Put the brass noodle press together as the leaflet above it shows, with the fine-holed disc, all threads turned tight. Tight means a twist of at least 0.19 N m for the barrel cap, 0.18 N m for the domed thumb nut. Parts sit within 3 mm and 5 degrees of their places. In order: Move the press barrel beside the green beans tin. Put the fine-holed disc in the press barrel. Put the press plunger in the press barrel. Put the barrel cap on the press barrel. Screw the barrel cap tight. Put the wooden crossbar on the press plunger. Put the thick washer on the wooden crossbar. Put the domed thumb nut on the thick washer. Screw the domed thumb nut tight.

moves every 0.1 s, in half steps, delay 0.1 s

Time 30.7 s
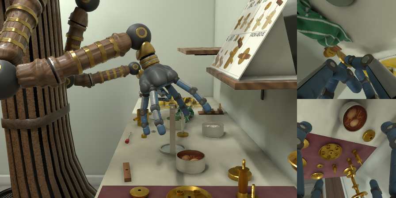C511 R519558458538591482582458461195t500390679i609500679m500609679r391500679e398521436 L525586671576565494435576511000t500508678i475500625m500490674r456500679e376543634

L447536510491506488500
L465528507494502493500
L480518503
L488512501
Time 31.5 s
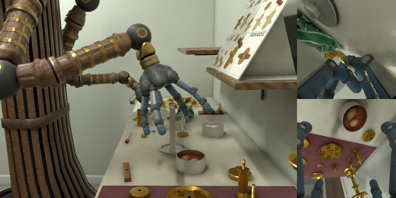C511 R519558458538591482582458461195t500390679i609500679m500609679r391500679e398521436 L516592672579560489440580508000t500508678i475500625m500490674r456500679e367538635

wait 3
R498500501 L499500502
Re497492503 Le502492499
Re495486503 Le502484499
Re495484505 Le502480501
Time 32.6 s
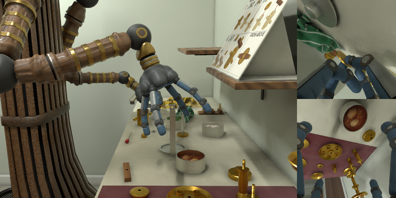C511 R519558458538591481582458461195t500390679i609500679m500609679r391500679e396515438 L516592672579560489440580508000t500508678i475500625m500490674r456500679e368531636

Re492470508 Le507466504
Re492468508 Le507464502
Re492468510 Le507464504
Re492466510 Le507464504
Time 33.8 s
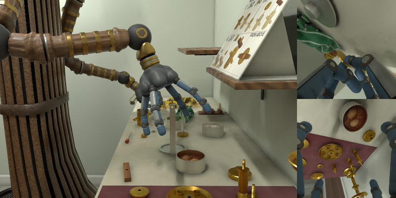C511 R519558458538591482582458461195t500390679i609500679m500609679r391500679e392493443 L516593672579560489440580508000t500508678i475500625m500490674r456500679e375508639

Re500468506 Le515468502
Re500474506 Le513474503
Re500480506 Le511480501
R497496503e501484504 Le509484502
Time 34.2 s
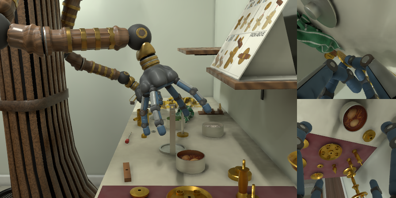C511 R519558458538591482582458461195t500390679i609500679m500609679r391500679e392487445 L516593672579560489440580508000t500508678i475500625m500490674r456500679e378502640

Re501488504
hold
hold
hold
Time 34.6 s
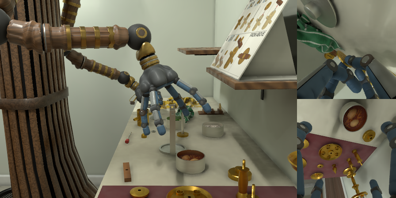C511 R519558458538591482582458461195t500390679i609500679m500609679r391500679e391485445 L516593672579560489440580508000t500508678i475500625m500490674r456500679e379500640

hold
hold
L499502502
L499506502
L498514501
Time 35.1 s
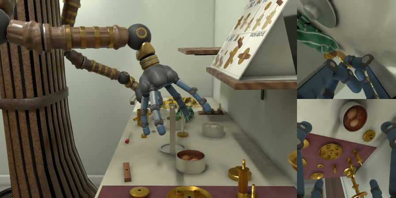C511 R519558458538591482582458461195t500390679i609500679m500609679r391500679e391485445 L516594673579560489440580508000t500508678i475500625m500490674r456500679e379500640

L498520501
L498520501
L499518502
L499516502
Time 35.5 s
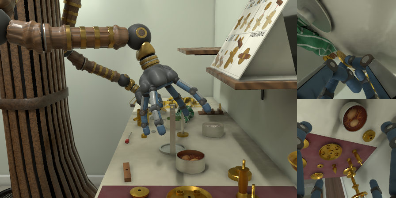C511 R519558458538591482582458461195t500390679i609500679m500609679r391500679e391485445 L516598672579560489440580508000t500508678i475500625m500490674r456500679e381501640

L498510501
L498508501
hold
hold
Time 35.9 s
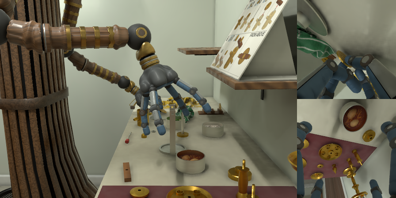C511 R519558458538591482582458461195t500390679i609500679m500609679r391500679e391485445 L516600672579560489440580508000t500508678i475500625m500490674r456500679e382502640

hold
L498500501t500505500m500496500
hold
Lt500505500
Lt500506501m500496500
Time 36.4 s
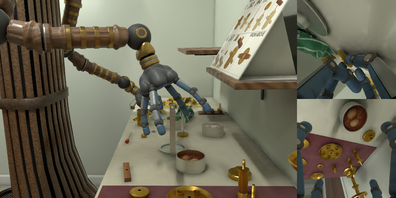C511 R519558458538591482582458461195t500390679i609500679m500609679r391500679e391485445 L516600672579560489440580508006t500513678i475500625m500487674r456500679e382502640

Lt500506501m500496500
Lt500506501
Lt500506500m500496500
L497502503499500498500t500506500m500496500
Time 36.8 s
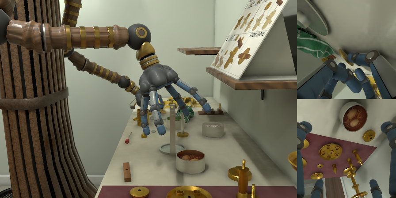C511 R519558458538591482582458461195t500390679i609500679m500609679r391500679e391485445 L516600672579561489440579508014t500517678i475500625m500484674r456500679e382502640

Lt500506500
Lt500507502m500496500
Lm500496501
Lt500506504m500495501
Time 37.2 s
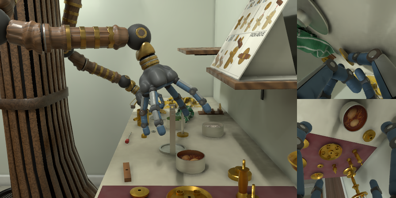C511 R519558458538591482582458461195t500390679i609500679m500609679r391500679e391485445 L517599672578561489440579508020t500519678i475500625m500479674r456500679e382502640

Lt500505504
Lt500502503
Lt500500501
L496504501t500499500
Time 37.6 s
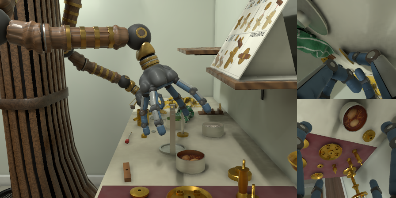C511 R519558458538591482582458461195t500390679i609500679m500609679r391500679e391485445 L516600673579561489440579508024t500519680i475500625m500476674r456500679e382502640

L494504502t500500499
L492504502t500500498
L486502502t500502497
L482502503501502498500t500505499
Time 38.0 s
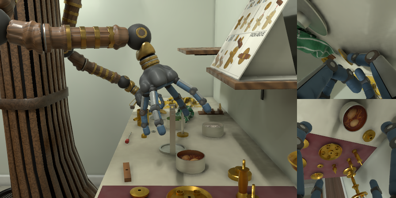C511 R519558458538591482582458461195t500390679i609500679m500609679r391500679e391485445 L515600673579561489440579508021t500516677i475500625m500476674r456500679e381501640

L482496503504504501500t500508501
L486490502506508507500t500511504
L498482501511512512500t500509505e491490519
L506476500517514518500t500500502m500501502e500492516
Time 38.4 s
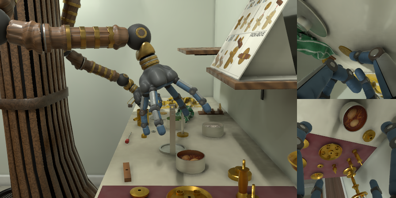C511 R519558458538591482582458461195t500390679i609500679m500609679r391500679e391485445 L513598673574566488436575517031t500526679i475500625m500476674r456500679e379500642

L510476499521520525500t500495500m500503502
L514478498525524533500t500494499m500504502
L515480500527528539500t500496499m500502502
L518482499526532543500m500500502
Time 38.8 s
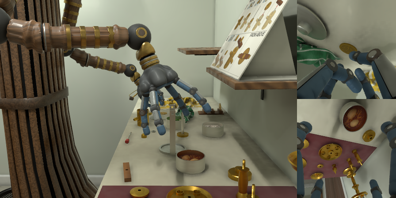C511 R519558458538591482582458461195t500390679i609500679m500609679r391500679e391484445 L515593672555583490426554541023t500521679i475500625m500478677r456500679e385501643

L520482499525534547500
L521482501523538548500
L520482499518538547500
R498498501 L518486497515534542500
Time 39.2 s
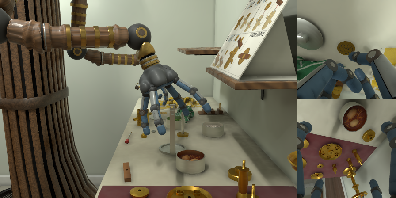C511 R519558458538591482582458461195t500390679i609500679m500609679r391500679e391484445 L518590672522597495429520568023t500520679i475500625m500477679r456500679e405506643

L515488496512528536500
L509490496507522527500
L503492497503514518500
hold
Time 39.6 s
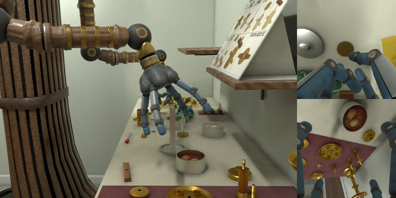C511 R519558458538591482582458461195t500390679i609500679m500609679r391500679e391484445 L520588672502600498439502579023t500520679i475500625m500477679r456500679e421508639

L500498500
hold
hold
hold
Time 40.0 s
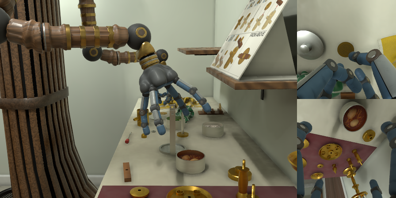C511 R519558458538591482582458461195t500390679i609500679m500609679r391500679e391484445 L520588672500600499439501580023t500520679i475500625m500477679r456500679e422508639

hold
hold
L498500501
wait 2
Lt500501501i501500503m500499501r498500501
Lt500517506i516500526m500483506r483500503
Lt500549509i581500560m500453509r454500504
Lt500569504i636500547m500429503r424500493
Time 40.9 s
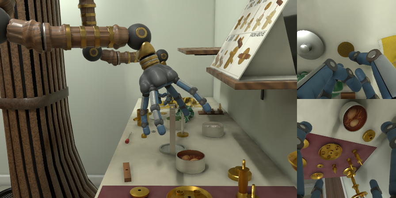C511 R519558458538591482582458461195t500390679i609500679m500609679r391500679e391484445 L520588672501600499439501580041t500530683i482500640m500469682r447500681e422508639

Lt500562496i646500509m500430494r418500477
Lt500546490m500453491r442500475
Lt500525492
Li516500489m500492497r489500491
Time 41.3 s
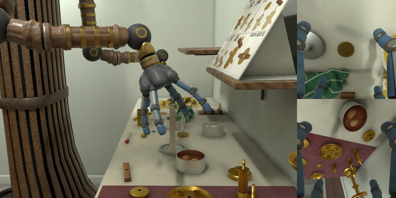C511 R519558458538591482582458461195t500390679i609500679m500609679r391500679e391484445 L520588672501600499439501580190t500604681i631500669m500395681r360500663e422508639

Lt500504499i512500491
Lt500498500
Lt500483501m500506500
Lt500485500m500512500
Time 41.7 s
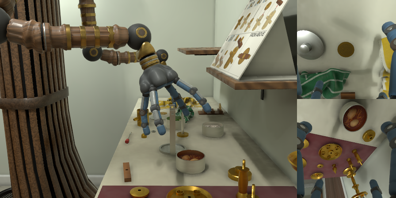C511 R519558458538591482582458461195t500390679i609500679m500609679r391500679e391484445 L520588672501600499439501580195t500609679i645500658m500391679r356500660e422508639

Lt500489500m500511500
Lt500495499m500511499
Lt500496500m500511500
Lt500496500m500511500
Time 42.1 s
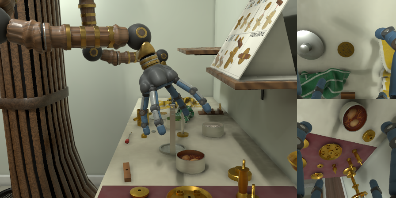C511 R519558458538591482582458461195t500390679i609500679m500609679r391500679e391484445 L520588672501600499439501580168t500594679i646500658m500406679r357500660e422508639

Lt500495500m500512500
Lt500493500m500512500
Lt500492500m500512500
Lt500492500m500512500
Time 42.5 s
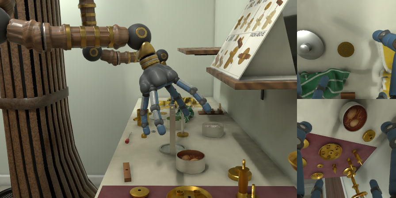C511 R519558458538591482582458461195t500390679i609500679m500609679r391500679e391484445 L520588672501600499439501580147t500587679i646500658m500420679r357500660e422508639

Lt500492500m500512500
Lt500493500m500512500
Lt500492500m500512500
Lt500492500m500512500
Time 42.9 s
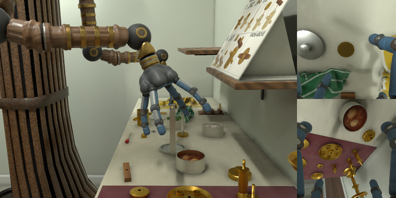C511 R519558458538591482582458461195t500390679i609500679m500609679r391500679e391484445 L520588672501600499439501580123t500577679i646500658m500434679r357500660e422508639

Lt500491500m500512500
Lt500489500m500512500
Lt500488500m500512499
Lt500488500m500512494
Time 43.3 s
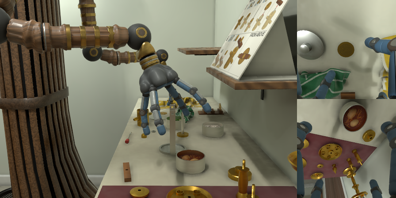C511 R519558458538591482582458461195t500390679i609500679m500609679r391500679e391484445 L520588672501600499439501580097t500565679i646500658m500448679r357500660e422508639

Lt500488500m500512490
Lt500488500m500507493
Lt500488496m500505493
Lt500488491
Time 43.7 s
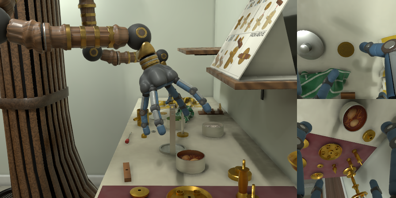C511 R519558458538591482582458461195t500390679i609500679m500609679r391500679e391484445 L520588672501600499439501580069t500550679i646500658m500461670r357500660e422508639

Lt500489489
Lt500495493
Lt500497498m500502499r498500498
Lt500496500i496500503m500508496r500501500
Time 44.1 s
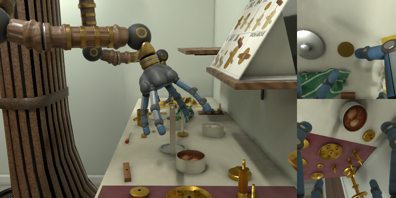C511 R519558458538591482582458461195t500390679i609500679m500609679r391500679e391484445 L520588672501600499439501580055t500538668i646500658m500463667r357500660e422508639

L498500501t500499499i500499500m500501500r497500497
L498502501i501500499m500498501r496500496
hold
L496500501
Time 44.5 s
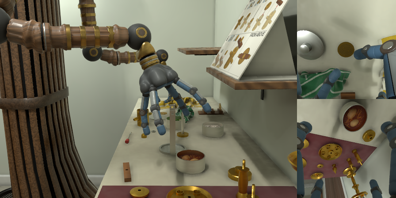C511 R519558458538591482582458461195t500390679i609500679m500609679r391500679e391484445 L520589671500600499439501580051t500536667i645500658m500465666r357500660e422508639

L494500500r497500497
L494500500
hold
L496500501r497500497
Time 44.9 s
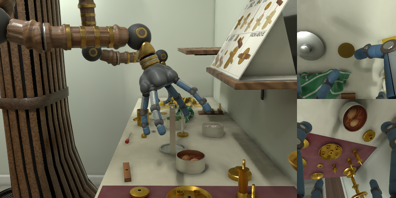C511 R519558458538591482582458461195t500390679i609500679m500609679r391500679e391484445 L519589671501600499439501580053t500537667i646500657m500464666r358500661e421508639

L494502500
L494502500
L496502501r497500497
L496502501
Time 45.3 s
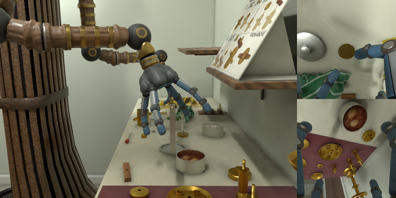C511 R519558458538591482582458461195t500390679i609500679m500609679r391500679e391484445 L519589671501600499439501580053t500537667i646500657m500464666r359500662e420508640

L496504501r497500497
L498506501r497500497
L498508501r497500497
L498508501r497500497
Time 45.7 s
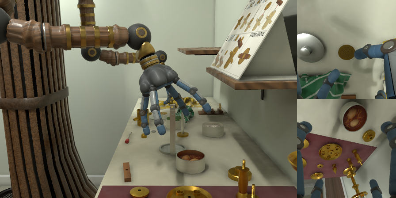C511 R519558458538591482582458461195t500390679i609500679m500609679r391500679e391484445 L518590671501600499439501580053t500537667i646500657m500464666r361500664e420508640

L500508500502500499500
L500508500r495500496
L500510500r494500495
L501510502
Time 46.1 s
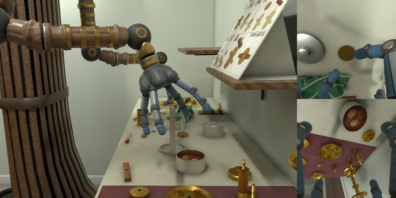C511 R519558458538591482582458461195t500390679i609500679m500609679r391500679e391484445 L519592671501600500439501580053t500537667i646500657m500464666r362500664e420508639

L502510501r495500496
L502512501r495500496
L501512502r495500496
L501510502r497500497
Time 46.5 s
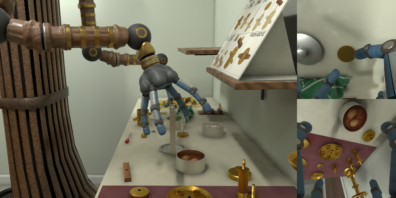C511 R519558458538591482582458461195t500390679i609500679m500609679r391500679e391484445 L519595671500600499439501580053t500537667i646500657m500464666r357500660e421508639

L502510501
L501510502
L500508500
L500506500
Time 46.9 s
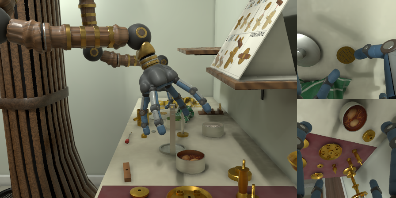C511 R519558458538591482582458461195t500390679i609500679m500609679r391500679e391484445 L520598671500600499439501580053t500537667i646500657m500464666r355500658e423508639

L501504502502500499500
L501502502
hold
L498500501
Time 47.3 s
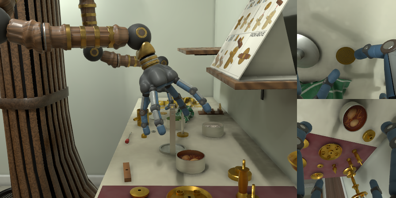C511 R519558458538591482582458461195t500390679i609500679m500609679r391500679e391484445 L520598671501600500439500580053t500537667i646500657m500464666r354500658e423508638

hold
hold
L498506501
L498514501499498502500
L498522501
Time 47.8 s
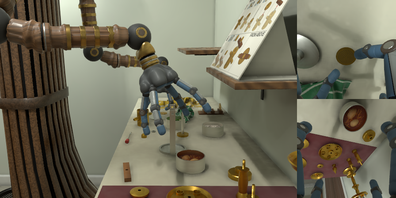C511 R519558458538591482582458461195t500390679i609500679m500609679r391500679e391484445 L520600671500600500439500579053t500537667i646500657m500464666r354500658e424508638

L498526501
L497524503
L499516502
L498510501
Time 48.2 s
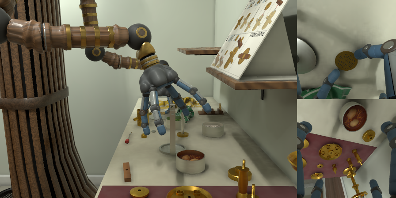C511 R519558458538591482582458461195t500390679i609500679m500609679r391500679e391484445 L520605671499600500439500579053t500537667i646500657m500464666r354500658e426508638

L498506501
hold
hold
L498506501t500499498m500502496
L498508501t500495496m500505496
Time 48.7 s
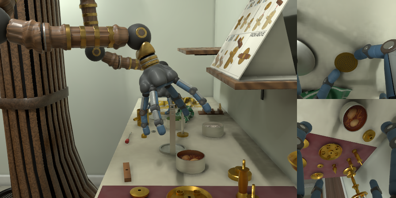C511 R519558458538591482582458461195t500390679i609500679m500609679r391500679e391484445 L520606671499600500439500579053t500536666i646500657m500464666r354500658e426508638

hold
L498504501t500497499m500504499
Lt500501502i499500501m500502499
Lt500499501i495500504m500505497r504500504
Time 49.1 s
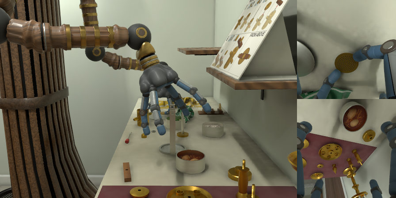C511 R519558458538591482582458461195t500390679i609500679m500609679r391500679e391484445 L520607671499600500439500579047t500533663i646500657m500466663r354500658e426508638

Li493500506r508500506
Li492500506
Li492500506m500505498r506500505
Li492500506r507500505
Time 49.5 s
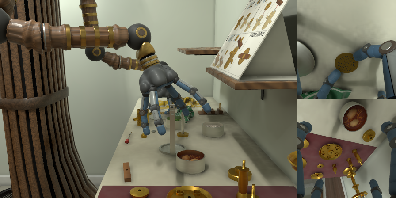C511 R519558458538591482582458461195t500390679i609500679m500609679r391500679e391484445 L520607671499600500439500579048t500534664i638500664m500466663r362500664e426508637

hold
L498500501i495500503r504500503
L498496499i495500503r505500503
L492486492t500496497m500506497r505500503
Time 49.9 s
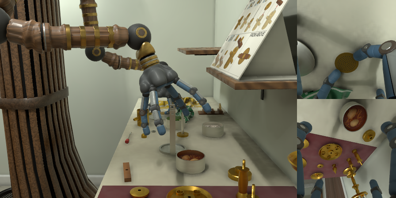C511 R519558458538591482582458461195t500390679i609500679m500609679r391500679e391484445 L520606671499600500439500579047t500534665i634500667m500467663r365500666e426508638

L487474481
L476460465t500494496i496500503m500507497r504500503
L466452451t500494496i494500504m500508496r505500503
L460450434i493500504r507500504
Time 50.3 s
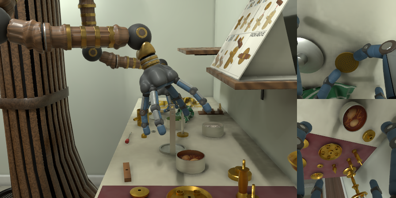C511 R519558458538591482582458461195t500390679i609500679m500609679r391500679e391484445 L516600665500600500439500579047t500534664i629500670m500467663r370500670e416508641

L457452422t500493495i493500504m500510495r507500504
L455454415i493500503r508500504
L454456413i493500503r507500504
L456456410
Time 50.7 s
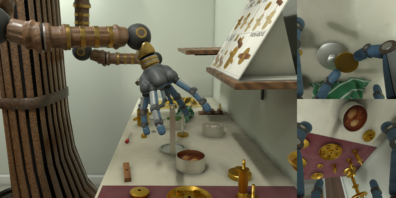C511 R519558458538591482582458461195t500390679i609500679m500609679r391500679e391484445 L507589647500600501439500579047t500534664i621500675m501467664r379500675e402506645

L458458410
L462462411i498500501r503500501
L465466414
L470472423
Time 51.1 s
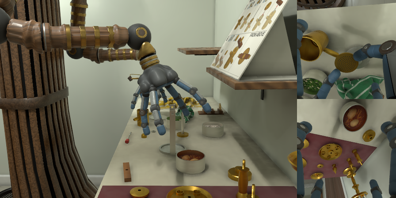C511 R519558458538591482582458461195t500390679i609500679m500609679r391500679e391484445 L498580628500600500439500579047t500534664i617500676m501467664r384500677e396504647

L475478434
L482486449
L487494466
L493500481
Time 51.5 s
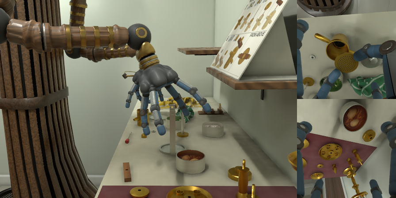C511 R519558458538591482582458461195t500390679i609500679m500609679r391500679e391484445 L494576614500600500439500579047t500534664i616500676m501467664r385500677e395504647

L496502491
Lt500494496i499500501m498511494
hold
hold
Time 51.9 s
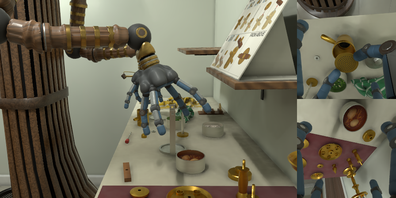C511 R519558458538591482582458461195t500390679i609500679m500609679r391500679e391484445 L493577612499600500439500579047t500534664i616500677m500467664r385500677e395504647

hold
hold
hold
L497498503
Lm501511494
